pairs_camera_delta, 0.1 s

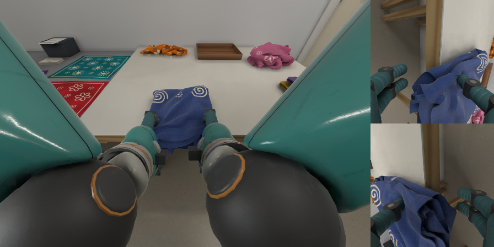R 51 36 322, 0 -8 100, 1 100 8, 71, tips 0 -45 146, 12 44 146, -12 44 147. L -71 39 318, -1 -9 100, 2 -100 -9, 71, tips 0 44 146, 12 -44 147, -12 -44 147. Base. Head 0 45. Camera 1046, 0 -71 -71

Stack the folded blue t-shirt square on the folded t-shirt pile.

R: position x=+0 y=-2 z=-2 grip=-7 thumb thumb_x=+0 thumb_y=+7 thumb_z=+0 index index_x=+0 index_y=-6 index_z=+0 middle middle_x=+0 middle_y=-5 middle_z=+0 | L: position x=+0 y=-4 z=+1 grip=-7 thumb thumb_x=+0 thumb_y=-7 thumb_z=+0 index index_x=+0 index_y=+6 index_z=+0 middle middle_x=+0 middle_y=+6 middle_z=+0
